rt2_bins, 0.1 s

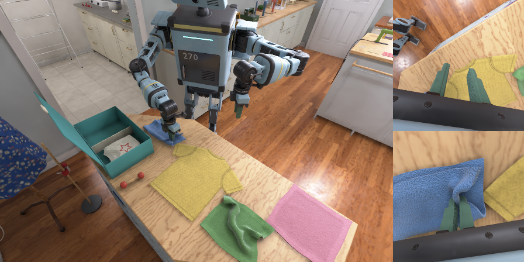R 512 -24 21, 0 0 -100, 46 89 0, 6. L 458 305 241, 0 1 -100, 94 35 0, 32. Base. Camera 1192 337 818, -68 -22 -70, -31 95 0

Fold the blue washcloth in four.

0 128 128 128 128 129 128 244 128 128 128 128 128 128 180 128 128 128
